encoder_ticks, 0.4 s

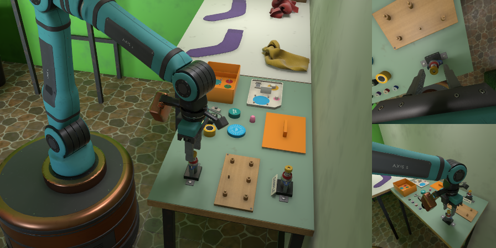R joints 28 3 104 0 73 164, 607 -296 87, 0 0 -100, -21 -98 0, 45. Camera 734 -1123 804, -14 79 -60, 98 18 0
2372,2086,3228,2048,2873,3910,45

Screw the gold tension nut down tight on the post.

2372,2053,3169,2048,2964,3910,45
